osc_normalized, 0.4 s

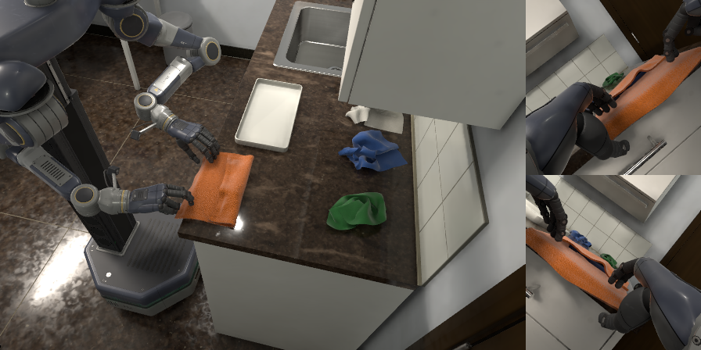R 342 -158 912, 66 22 -72, 68 23 69, 51, tips 15 14 125, 24 80 126, 6 80 125, -10 40 66, -22 39 60. L 345 18 911, 59 -19 -79, -75 24 -62, 59, tips 15 -10 124, 21 -84 126, 4 -84 126, -13 -85 122, -27 -87 110. Base. Camera 658 -655 1761, -11 61 -79, 97 23 3

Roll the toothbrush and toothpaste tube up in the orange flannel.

[0.067, 0.019, -0.007, 0.000, 0.000, 0.000, -0.09, 0.000, 0.000, 0.000, 0.000, 0.000, 0.000, 0.000, 0.007, 0.000, 0.000, 0.000, 0.000, 0.000, 0.000, 0.000, 0.075, -0.017, -0.015, 0.000, 0.000, 0.000, -0.27, -0.002, 0.007, 0.000, 0.000, 0.000, 0.000, 0.000, 0.000, 0.000, 0.000, 0.000, 0.000, -0.001, -0.007, 0.000, 0.000, 0.000, 0.000]
